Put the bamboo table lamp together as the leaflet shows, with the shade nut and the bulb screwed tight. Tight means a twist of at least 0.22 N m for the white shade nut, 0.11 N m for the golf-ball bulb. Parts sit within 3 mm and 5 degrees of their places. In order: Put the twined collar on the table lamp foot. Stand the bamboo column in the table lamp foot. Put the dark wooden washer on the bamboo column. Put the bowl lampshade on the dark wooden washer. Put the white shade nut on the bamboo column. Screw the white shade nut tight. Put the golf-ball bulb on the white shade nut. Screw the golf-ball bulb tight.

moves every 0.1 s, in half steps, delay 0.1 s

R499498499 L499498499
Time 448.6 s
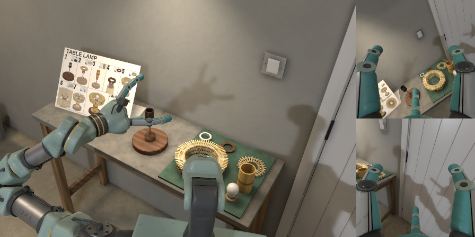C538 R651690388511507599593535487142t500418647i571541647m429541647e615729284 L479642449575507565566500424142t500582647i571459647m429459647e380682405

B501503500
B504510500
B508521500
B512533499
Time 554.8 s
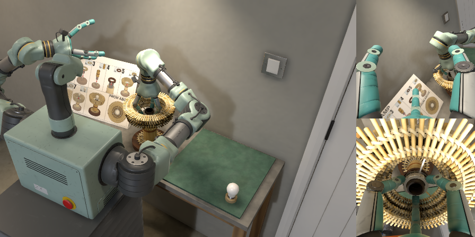C538 R473713538500600499598500521050t500467646i529516647m472517647e516683491 L424643545591507542542500409142t500582647i571459647m429459647e317682530

R502500496501654499500t500524490i470483484m528483485e516456494
R502500496501664499500i471484485m527483486
R502500496501666499500t500522491i472484486m526484487
R502500496500668500500m525484487
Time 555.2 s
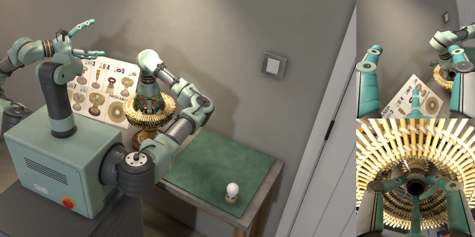C538 R473713538501600500585499448048t500469646i528516646m473516646e519676489 L424643546591507542542500409142t500582647i571459647m429459647e317681530

R502500496500668500500i472485486
R502500496500666500500
R502500496500664500500e503454494
R502500496500664500500
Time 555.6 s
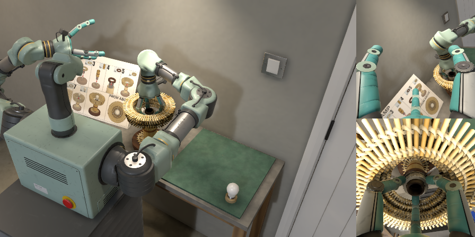C538 R473713538500600500516500401048t500468646i528516646m473516646e521667488 L424643545591507542542500409142t500582647i571459647m429459647e317681530

R502500496500664500500
R502500496500666500500
R502500496500666500500
R502500496500668500500
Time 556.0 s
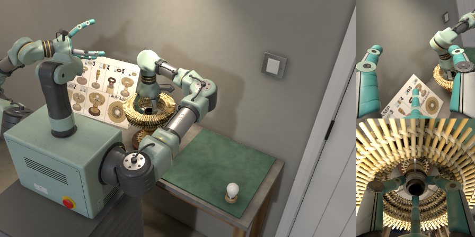C538 R473714538500600500437500422047t500469646i527517646m472515646e522659487 L424643545591507542542500409142t500582647i571459647m429459647e317681530

R502500496500668500500
R502500496499668499500i474483487m527485487
R500500497500668500500
R500500497500668500500
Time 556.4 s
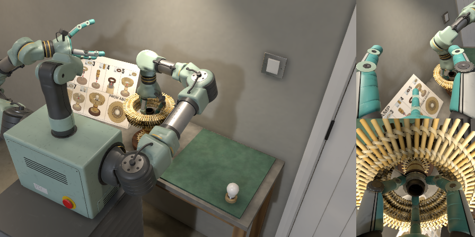C538 R473714538500600500401500487047t500469646i527517646m472515646e520649485 L424643545591507542542500409142t500582647i571459647m429459647e317681530

R502500496500668500500
R502500496500666500500
R502500496500666500500
R502500496500666500500e452440495
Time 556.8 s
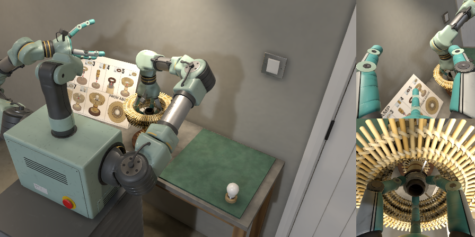C538 R473714538500600500433500574047t500469646i527516646m473516646e516639484 L424643545591507542542500409142t500582647i571459647m429459647e317681530

R500500497500668500500
R500500497500666500500e453454497
R500500497500660500500e469474499
R502500496500624500500e486492502
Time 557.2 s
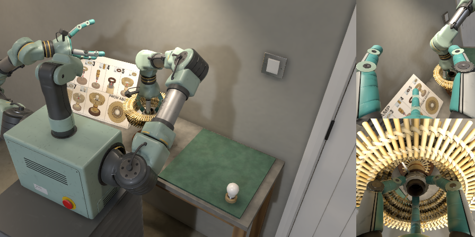C538 R473714538500600500512500599047t500469646i527516646m473516646e509630483 L424643545590507542542500409142t500582647i571459647m429459647e317682530

R502500496500578500500
R502500496500538500500
hold
hold
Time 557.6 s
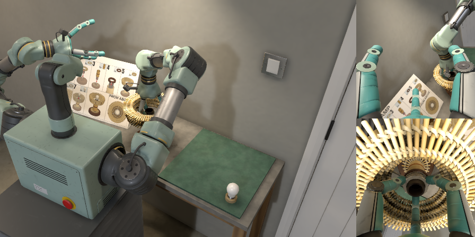C538 R473714538500600500553500585047t500469646i528516646m473516646e508628482 L424643545591507542542500409142t500582647i571459647m429459647e317682530

hold
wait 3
R500504497
R500504497500510500500
R500506497500526500500
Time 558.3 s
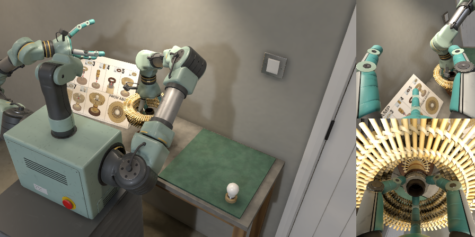C538 R473714538500600500554500584047t500469646i528516646m473516646e507628482 L424643545591507542542500409142t500582647i571459647m429459647e317682530

R502506496500540500500
R502506496500548500500i472484486m526484487
R502506496500550500500
R502506496500550500500
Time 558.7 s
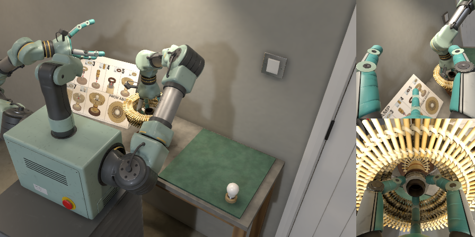C538 R473714538500600500570500572047t500469646i528516646m473516646e506626482 L424643545591507542542500409142t500582647i571459647m429459647e317682530

R500506497500552500500
R500506497500552500500
R500506497500554500500
R500506497499552499500
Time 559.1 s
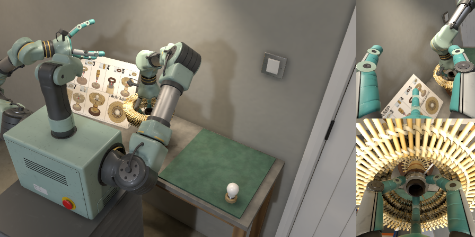C538 R473714538500600500586500551047t500469646i528515646m473517646e503624482 L424643545591507542542500409142t500582647i571459647m429459647e317682530

R500506497499546499500m525482487
R500506497500536500500t500523491i469486485m524481487
R500508497500528500500
R501498499500492500500
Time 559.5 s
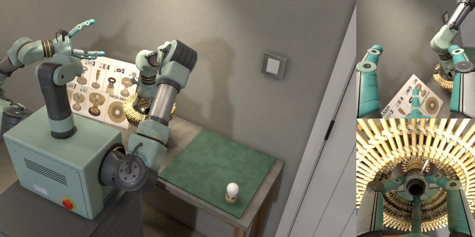C538 R473714538500600500595500531048t500468646i530514646m475518645e500622482 L424642545591507542542500409142t500582647i571459647m429459647e317682530

Ri468488485m523479487
hold
hold
hold
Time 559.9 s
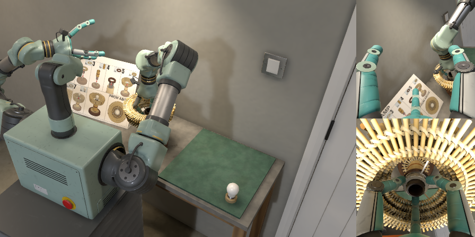C538 R473714538500600500594500535047t500468646i527516646m472515646e501622481 L424643546590507542542500409142t500582647i571459647m429459647e317682530

R502498496t500513496i483491494m515490494
R502496496t500501500i498499500m502499500e507510505
Rt500499500i501500500m499501500e511512503
R502494496t500498500i502501500m498501500
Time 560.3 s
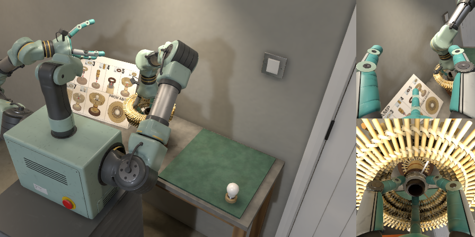C538 R473714538500600500593500536049t500467646i528517646m472516646e501623481 L424643545591507542542500409142t500582647i571459647m429459647e317682530

R500490497t500498500e514514503
R500486497i501501500e513512502
R500486497
hold
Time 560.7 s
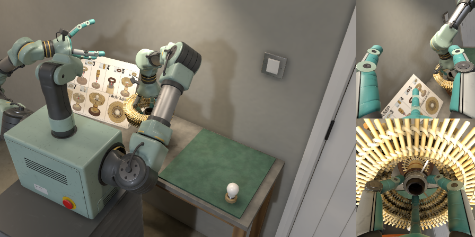C538 R474713538500600500593500536054t500465646i530518646m470517646e503624481 L424643545591507542542500409142t500582647i571459647m429459647e317682530

Ri501500500m499501500
Rt500499500
Rm499501500
Rt500499500m499501500
R500496497i501501500
R502482496e508504500
R502462496e516504496
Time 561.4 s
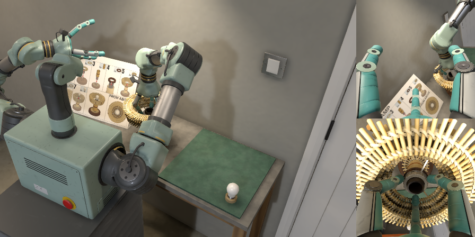C538 R474712538500600500593500536057t500464646i531518646m468518646e504624481 L424643545591507542542500409142t500582647i571459647m429459647e317682530

R505434493500496500500e527502488
R511414485500488500500e539502480
R534402460500464500500e568500459
R562402432500436500500
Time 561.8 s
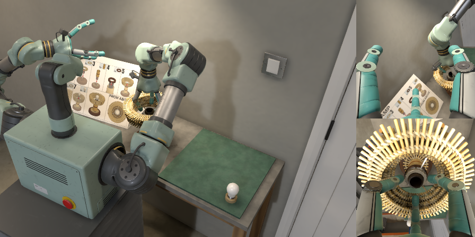C538 R474705538500600500593500537058t500463646i532519646m468518646e507624479 L424643545591507542542500409142t500582647i571459647m429459647e317682530

R589426405500408500500
R604456391500388500500
R606488387500376500500
R602508393500370500500
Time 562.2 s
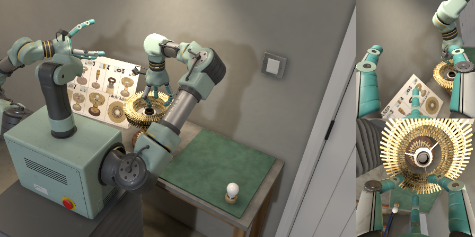C538 R484693527500600500572500569058t500463646i532519646m468518646e523623468 L424643545591507542542500409142t500582647i571459647m429459647e317682530

R597520398500368500500
R591526404500368500500
R588530406499370499500
R585532409499370499500
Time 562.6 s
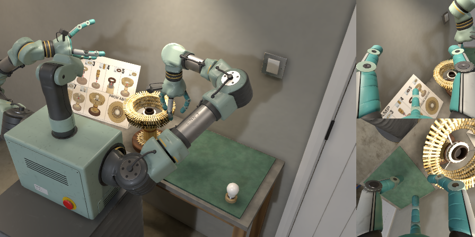C538 R497694513500600501521499598058t500463646i532519646m468518646e542633455 L424643545591507542542500409142t500582647i571459647m429459647e317682530

R585536412499370499500
R582538414500368500500
R582540414500368500500
R580540416500368500500
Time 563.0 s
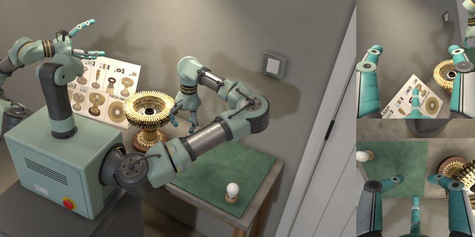C538 R512700499500600501448499586058t500463646i532519646m468518646e554646442 L424643545591507542542500409142t500582647i571459647m429459647e317682530

R582542414499370499500
R583544413499370499500
R585548412499368499500
R589552411500368500500
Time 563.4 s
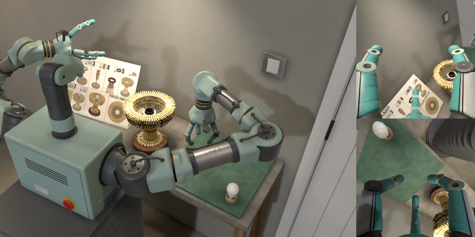C538 R524707486499600500406499535058t500463646i532519646m468518646e561659427 L424643545591507542542500409142t500582647i571459647m429459647e317682530

R592558408501370499500
R596562407501372499500
R600566405500380497500
R603568408500390497500
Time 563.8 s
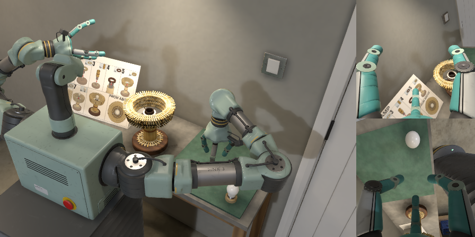C538 R537715473499600501405499469058t500463646i532519646m468518646e564671409 L424643545591507542542500409142t500582647i571459647m429459647e317682530

R590562423500414497500
R570550444499438499500
R544532468
hold
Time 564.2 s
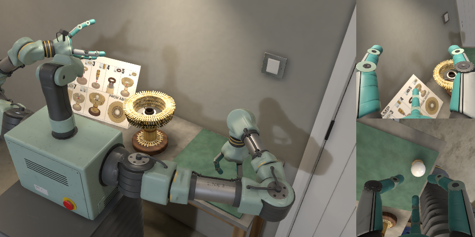C538 R552725461499600500431500427058t500463646i532519646m468518646e562676392 L424642545591507542542500409142t500582647i571459647m429459647e317682530

R509506495501492499500
hold
hold
R497498497500500500500
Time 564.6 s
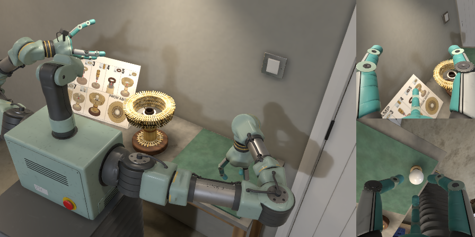C538 R555728460500600500437500422058t500463646i532519646m468518646e561677390 L424643545591507542542500409142t500582647i571459647m429459647e317682530

hold
R494510497
R493528498
R492550497
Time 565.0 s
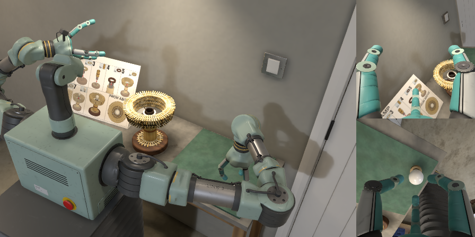C538 R555728460500600500437500422058t500463646i532519646m468518646e561677390 L424642545591507542542500409142t500582647i571459647m429459647e317682530

R492568497
R492566497
R494554497
R496534498
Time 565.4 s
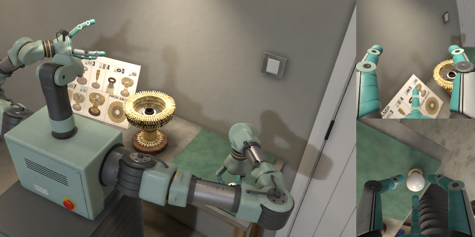C538 R554738459500600500437499422058t500463646i532519646m468518646e561679390 L424643545591507542542500409142t500582647i571459647m429459647e317682530

hold
R499506499
hold
hold
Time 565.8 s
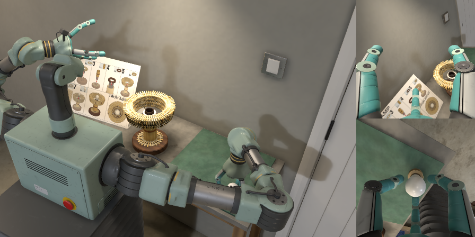C538 R553741459500600500437500422058t500463646i532519646m468518646e561680389 L424642545591507542542500409142t500582647i571459647m429459647e317682530

hold
Rt500507500i494496500m506497500
Rt500502500i498499500m502499500
Rt500508498i489494497m511494497
Rt500505500i496498500m504498500
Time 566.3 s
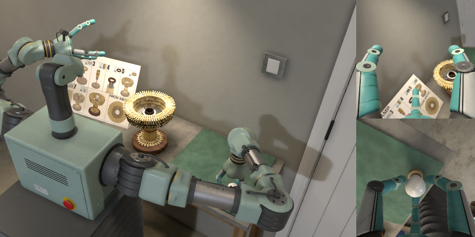C538 R553741459500600500437500422050t500467646i529517647m471516646e561680389 L424642545591507542542500409142t500582647i571459647m429459647e317682530

Rt500504501i497498501
Rt500501500i497498500m502499500
Rt500509496i486492494m514492494
Rt500517492i477486487m523487488
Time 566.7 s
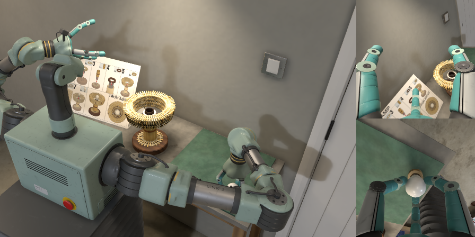C538 R553741459500600500437500422041t500471646i524514646m475514646e561680389 L424643545591507542542500409142t500582647i571459647m429459647e317682530

Rt500519492i476486487m523487488
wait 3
Rt500518492
R497496500
hold
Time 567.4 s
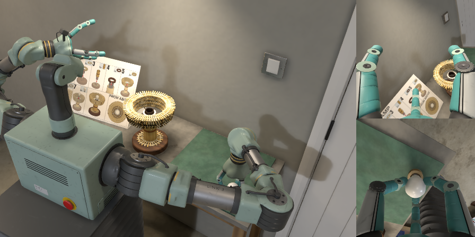C538 R553741459500600500437500422038t500473645i523513645m477513645e561680389 L424642545591507542542500409142t500582647i571459647m429459647e317682530

hold
hold
R497482500
R496464501
R485434514500494500500
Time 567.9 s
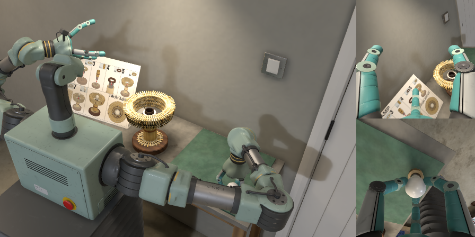C538 R553741459500600500437500422038t500473645i523513645m478513645e561680389 L424643545591507542542500409142t500582647i571459647m429459647e317682530

R470408527500488500500
R448388550500474500500
R429380568500460500500
R414380584500448500500
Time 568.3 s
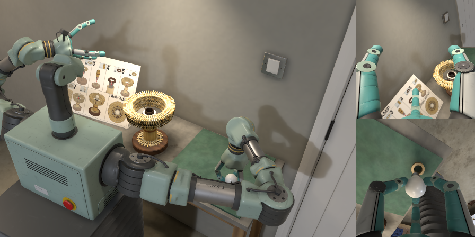C538 R550730463500600500441500419038t500473645i523513645m478514645e562678394 L424642545590507542542500409142t500582647i571459647m429459647e317682530

R405384592499438499500i476487487m521487489
R399388597499432499500e497436657
R394394600499426499500e486412654
R391398603500422500500e472404653
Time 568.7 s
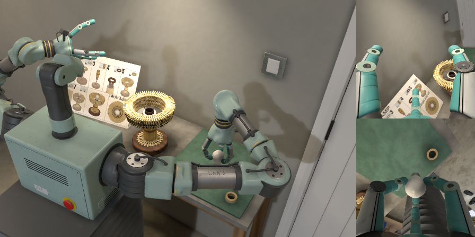C538 R537713476500600500466500406037t500473645i523513645m477513645e564673414 L424643545590507542542500409142t500582647i571459647m429459647e317682530

R389404604500418500500e459402648
R388408605500418500500e447414649
R386414610500416500500e434418647
R385420611500416500500e421426645
